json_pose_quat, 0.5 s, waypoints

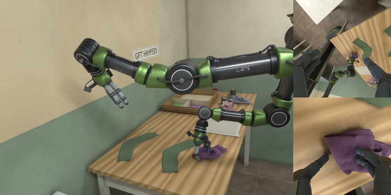R 496 -64 806, -6 -21 -98, -24 -94 22, 60, tips 0 -39 145, 12 37 146, -12 38 146. L 716 330 1217, -42 -21 -88, 76 -62 -21, 100, tips 0 59 145, 12 -58 147, -12 -58 147. Base. Camera 163 1040 1500, 49 -82 -29, -87 -49 -8
{"right": {"position": [0.496, -0.064, 0.806], "rotation": [0.109, 0.986, -0.126, -0.014], "gripper": 0.060, "thumb": [0.000, -0.039, 0.145], "index": [0.012, 0.037, 0.146], "middle": [-0.012, 0.038, 0.146]}, "left": {"position": [0.716, 0.330, 1.217], "rotation": [0.001, -0.866, -0.437, 0.242], "gripper": 0.100, "thumb": [0.000, 0.059, 0.145], "index": [0.012, -0.058, 0.147], "middle": [-0.012, -0.058, 0.147]}, "base": [0.000, 0.000, 0.000]}

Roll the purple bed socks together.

{"right": {"position": [0.496, -0.067, 0.805], "rotation": [0.116, 0.985, -0.126, -0.014], "gripper": 0.050, "thumb": [0.000, -0.035, 0.145], "index": [0.012, 0.034, 0.146], "middle": [-0.012, 0.034, 0.146]}}
